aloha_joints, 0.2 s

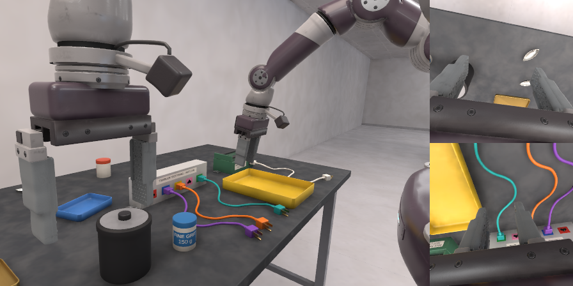R joints -15 28 15 89 -4 38 18, 517 -73 137, 17 0 -99, -1 100 0, 40. L joints 35 21 8 96 0 55 -35, 394 421 200, 0 0 -100, 0 100 0, 94. Torso joints 718. Base. Camera 148 557 321, 59 -78 -19, -79 -61 3
[0.607, 0.364, 0.140, 1.678, -0.001, 0.959, -0.606, 1.00, -0.267, 0.487, 0.269, 1.547, -0.069, 0.671, 0.309, 0.42, 0.718, 0.000, 0.000, 0.000]

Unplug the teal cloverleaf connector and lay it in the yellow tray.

[0.607, 0.364, 0.140, 1.677, -0.001, 0.961, -0.605, 1.00, -0.224, 0.629, 0.245, 1.393, -0.080, 0.638, 0.274, 0.42, 0.718, 0.000, 0.000, 0.000]
